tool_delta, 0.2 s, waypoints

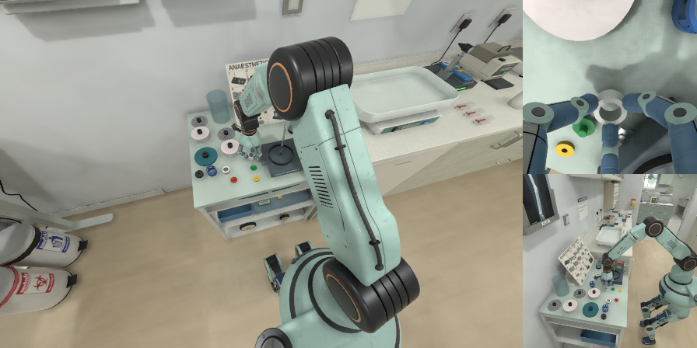R -46 644 495, 1 100 -1, 94 0 34, 28, tips 0 -22 146, 19 12 146, -18 11 146. Base. Head -20 59. Camera 681, 0 86 52, 100 0 0

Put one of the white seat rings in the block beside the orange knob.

R510526467500500502486t500512495i485491493m516490492
